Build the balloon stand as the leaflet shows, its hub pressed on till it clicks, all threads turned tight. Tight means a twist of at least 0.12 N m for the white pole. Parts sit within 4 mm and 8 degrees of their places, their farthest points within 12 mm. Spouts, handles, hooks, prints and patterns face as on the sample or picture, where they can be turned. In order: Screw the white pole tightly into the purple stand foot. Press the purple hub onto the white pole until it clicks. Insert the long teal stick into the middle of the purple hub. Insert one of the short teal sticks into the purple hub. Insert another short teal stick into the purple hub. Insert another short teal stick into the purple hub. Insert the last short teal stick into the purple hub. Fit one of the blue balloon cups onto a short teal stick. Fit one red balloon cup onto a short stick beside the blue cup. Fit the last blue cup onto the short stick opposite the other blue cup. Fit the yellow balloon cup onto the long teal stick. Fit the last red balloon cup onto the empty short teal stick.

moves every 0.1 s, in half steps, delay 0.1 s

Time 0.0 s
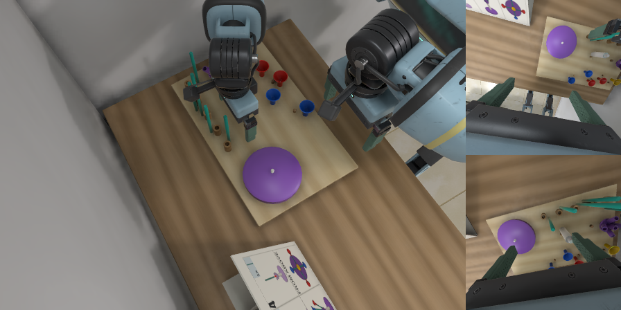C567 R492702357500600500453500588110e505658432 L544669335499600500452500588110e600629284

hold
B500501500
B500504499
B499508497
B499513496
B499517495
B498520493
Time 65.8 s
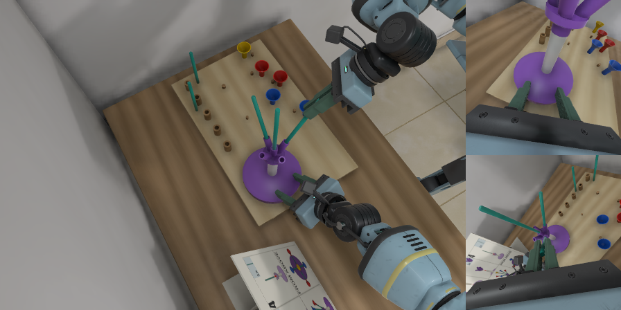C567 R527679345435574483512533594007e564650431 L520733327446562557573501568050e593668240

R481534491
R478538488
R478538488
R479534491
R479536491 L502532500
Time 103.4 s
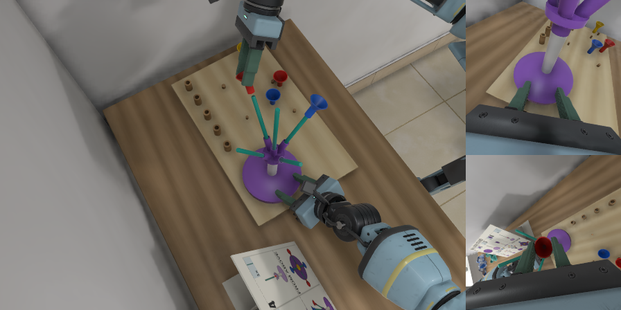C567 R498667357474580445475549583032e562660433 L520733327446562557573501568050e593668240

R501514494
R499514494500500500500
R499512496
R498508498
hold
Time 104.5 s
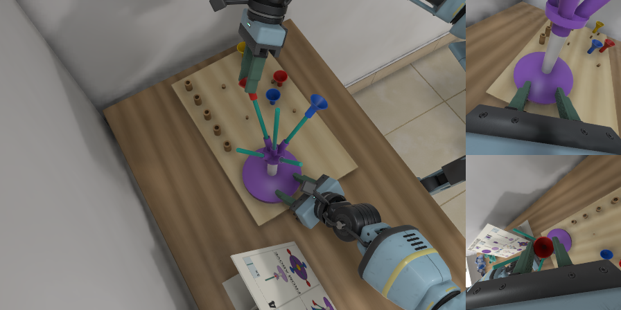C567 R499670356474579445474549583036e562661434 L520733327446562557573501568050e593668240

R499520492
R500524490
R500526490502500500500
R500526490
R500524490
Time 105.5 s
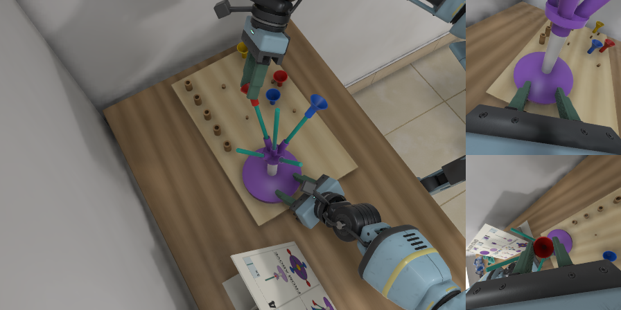C567 R499673355472579445474549584036e563662435 L520733327446562557573501568050e593668240

hold
R498502500500500500500
R498498502
R502482512
R510470526
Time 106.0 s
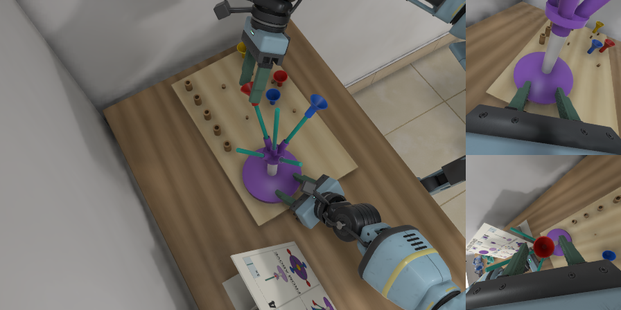C567 R500673355473580446474548584061e563662435 L520733327446562557573501568050e593668240

R522480540501498504500
R532500552504494511500e539502549
R541530561510492516500
R542556566511490520500
R531580558513488522500
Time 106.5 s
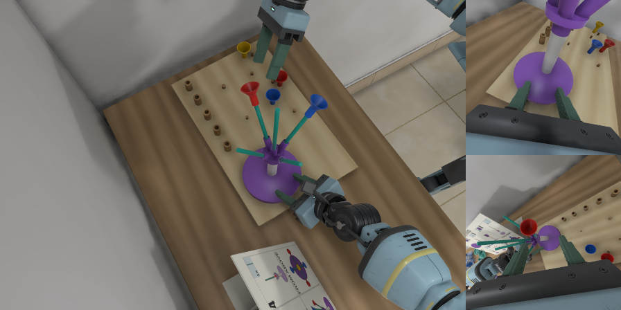C567 R509673368467579448466541585061e571663445 L520733327446562557573501568050e593668240

R519594548513488522500
R510602538513488520500
R508604538513488522500
R512602540513488522500
R517596543513488522500
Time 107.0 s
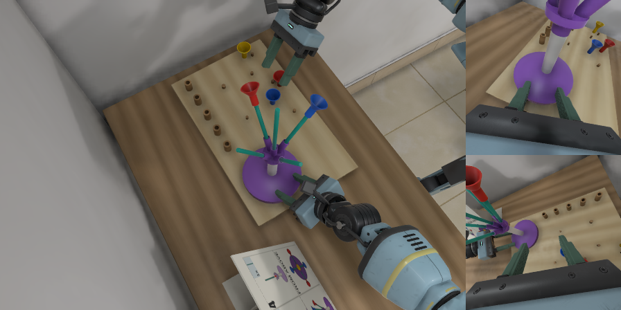C567 R514699381455576453449522584061e588673460 L520733327446562557573501568050e593668240

R523594544513486522500
R523584542511488522500
R517568533509492518500
R511548520506494511500
R503526509503496505500
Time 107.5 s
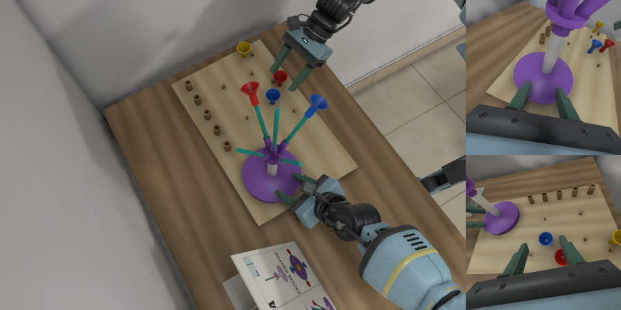C567 R520722391445571456438501579061e607676468 L520733327446562557573501568050e593668240

hold
R496502501
hold
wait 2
R487514494
R478528484
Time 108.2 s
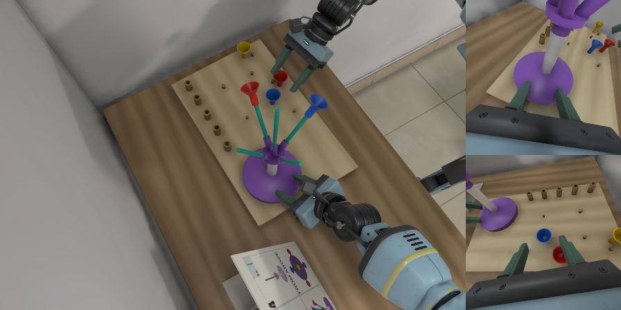C567 R520723392445571456438500578061e606676468 L520733327446562557573501568050e593668240

R471538479
R469538479
R473534479
R478526484
R489514492
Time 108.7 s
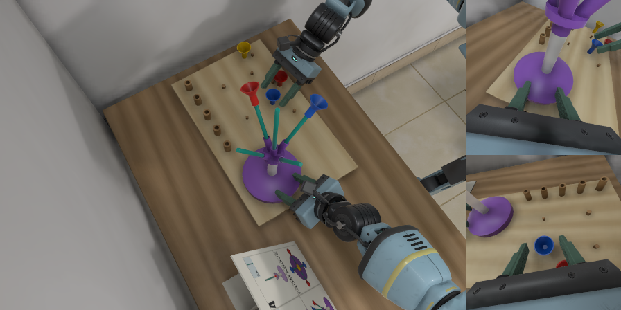C567 R514731386445571456438501578061e598678465 L520733327446562557573501568050e593668240

R496506499
hold
R496502499500500500466
R496502499
hold
hold
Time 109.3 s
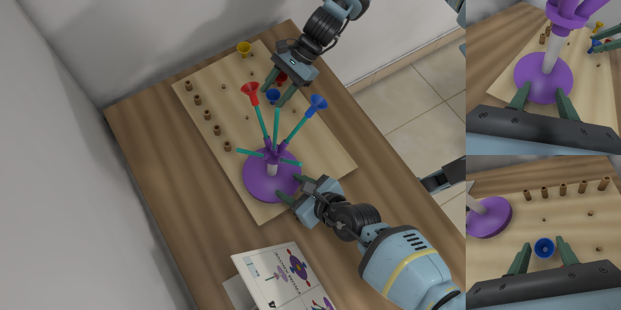C567 R513732386445571456438501578037e596678464 L520733327446562557573501568050e593668240

hold
hold
R498500502
R494484501
R486462500500500498500
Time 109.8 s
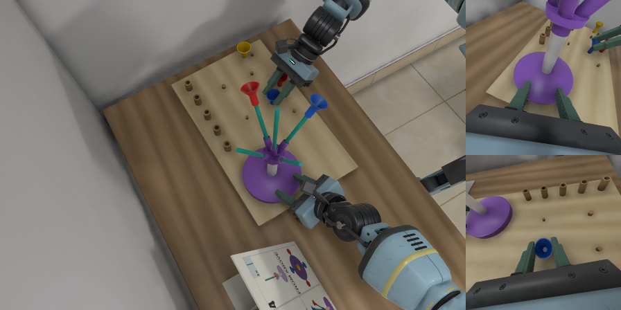C567 R513732386445571456438501578031e596678464 L520733327446562557573501568050e593668240

R462450500503502496500
R439444500505502495500
R428438496505504493500e444488471
R426432492506504491500e437482463
R431430489506504491500e436478459
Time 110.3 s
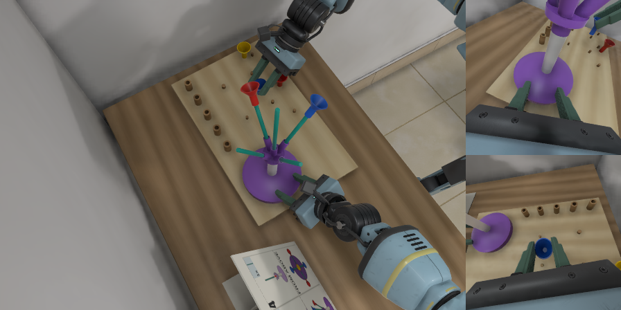C567 R500715385447574459440501580031e584675457 L520733327446562557573501568050e593668240

R438430484506504491500
R441422474508504491500
R449424465508504491500
R457426456508504491500
R464428449508504491500
